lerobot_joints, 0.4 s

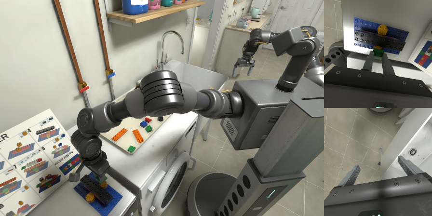R joints 120 16 -117 86 -75 30 156, 576 -173 142, 0 0 -100, 0 100 0, 110. L joints 40 138 -99 88 -43 37 10, -80 768 91, 0 0 -100, 68 74 0, 24. Torso joints 647. Base. Camera -460 598 733, 76 -14 -63, -15 -99 3
{"right_j1.pos": 120.0, "right_j2.pos": 16.3, "right_j3.pos": -117.0, "right_j4.pos": 85.6, "right_j5.pos": -74.6, "right_j6.pos": 30.0, "right_j7.pos": 156.4, "right_grip.pos": 100, "left_j1.pos": 39.9, "left_j2.pos": 138.2, "left_j3.pos": -99.5, "left_j4.pos": 87.9, "left_j5.pos": -42.8, "left_j6.pos": 36.5, "left_j7.pos": 10.1, "left_grip.pos": 22, "t1.pos": 646.9, "forward.pos": 0.0, "left.pos": 0.0, "turn_left.pos": 0.0}

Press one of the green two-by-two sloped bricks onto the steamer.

{"right_j1.pos": 120.0, "right_j2.pos": 16.3, "right_j3.pos": -117.0, "right_j4.pos": 85.6, "right_j5.pos": -74.6, "right_j6.pos": 30.0, "right_j7.pos": 156.5, "right_grip.pos": 100, "left_j1.pos": 40.1, "left_j2.pos": 137.9, "left_j3.pos": -99.9, "left_j4.pos": 87.6, "left_j5.pos": -42.7, "left_j6.pos": 36.4, "left_j7.pos": 10.0, "left_grip.pos": 0, "t1.pos": 646.9, "forward.pos": 0.1, "left.pos": 0.0, "turn_left.pos": 0.0}
